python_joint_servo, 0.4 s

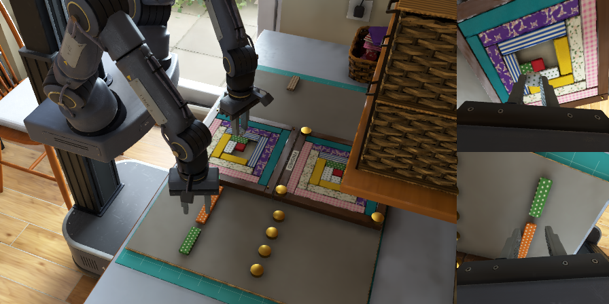R joints -7 34 -29 103 -5 40 54, 447 -320 828, 0 1 -100, -93 -38 0, 40. L joints -36 51 -9 96 -16 44 19, 442 -14 827, 1 0 -100, -38 -92 0, 24. Torso joints 470. Camera 785 -949 1716, -27 66 -70, 93 37 -1
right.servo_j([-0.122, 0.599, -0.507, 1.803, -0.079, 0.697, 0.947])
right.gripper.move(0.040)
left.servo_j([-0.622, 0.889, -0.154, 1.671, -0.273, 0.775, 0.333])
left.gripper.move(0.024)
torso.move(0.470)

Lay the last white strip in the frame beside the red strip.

right.servo_j([-0.069, 0.609, -0.579, 1.746, 0.000, 0.721, 1.087])
left.servo_j([-0.756, 0.929, -0.212, 1.660, -0.166, 0.772, 0.656])
left.gripper.move(0.000)
